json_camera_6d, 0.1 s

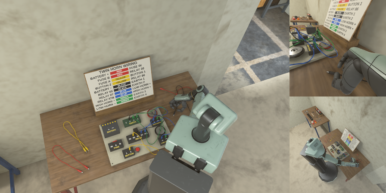R 236 105 1807, -26 83 50, -86 -43 26, 8, tips 23 37 129, 24 76 131, 8 52 90, -13 48 80. Base. Camera 1574, 3 -56 -83
{"arm": {"position": [0.236, 0.105, 1.807], "rotation": [-0.431, 0.364, -0.826, -0.864, -0.429, 0.262], "gripper": 0.008, "thumb": [0.023, 0.037, 0.129], "index": [0.024, 0.076, 0.131], "middle": [0.008, 0.052, 0.090], "ring": [-0.013, 0.048, 0.080]}, "base": [0.000, 0.000, 0.000]}

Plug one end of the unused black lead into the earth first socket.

{"arm": {"position": [0.235, 0.107, 1.807], "rotation": [-0.433, 0.363, -0.825, -0.863, -0.431, 0.263], "gripper": 0.008, "thumb": [0.023, 0.037, 0.129], "index": [0.024, 0.076, 0.130], "middle": [0.008, 0.052, 0.090], "ring": [-0.013, 0.048, 0.080]}, "base": [0.000, 0.000, 0.000]}
